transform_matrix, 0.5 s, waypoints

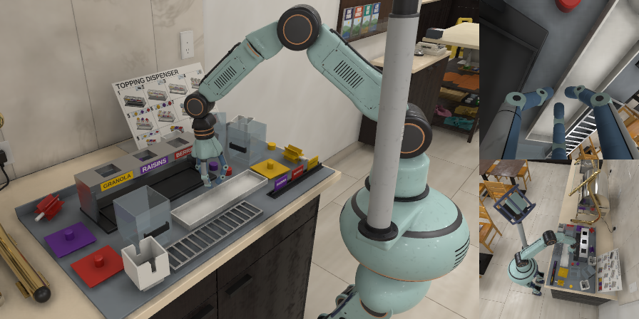R 432 274 55, -16 0 -99, -99 -2 16, 22, tips 0 -19 147, 17 9 147, -17 9 146. Base. Camera -332 950 698, 60 -63 -49, -72 -69 1
matrix: 0.016 -0.987 -0.162 0.432 -1.000 -0.016 -0.004 0.274 0.001 0.162 -0.987 0.055; gripper: 0.022; thumb: 0.000 -0.019 0.147; index: 0.017 0.009 0.147; middle: -0.017 0.009 0.146
base: 0.000 0.000 0.000

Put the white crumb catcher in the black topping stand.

matrix: 0.016 -0.988 -0.154 0.427 -1.000 -0.015 -0.007 0.274 0.004 0.154 -0.988 0.031; middle: -0.017 0.009 0.147
